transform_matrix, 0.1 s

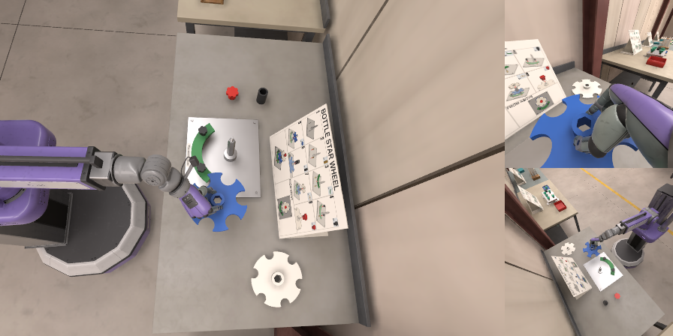R 712 -123 175, 55 18 -82, 33 -94 1, 21, tips 15 14 123, 15 66 123, 7 33 70, -8 28 65, -17 31 57. Base. Camera 702 -308 1054, 14 31 -94, 99 -9 12
matrix: 0.770 0.330 0.545 0.712 0.275 -0.944 0.183 -0.123 0.575 0.009 -0.818 0.175; gripper: 0.021; thumb: 0.015 0.014 0.123; index: 0.015 0.066 0.123; middle: 0.007 0.033 0.070; ring: -0.008 0.028 0.065; little: -0.017 0.031 0.057
base: 0.000 0.000 0.000

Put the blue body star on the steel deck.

matrix: 0.774 0.305 0.555 0.726 0.250 -0.952 0.174 -0.077 0.582 0.004 -0.813 0.197; gripper: 0.005; thumb: 0.017 0.040 0.116; index: 0.019 0.042 0.116; ring: -0.008 0.028 0.063
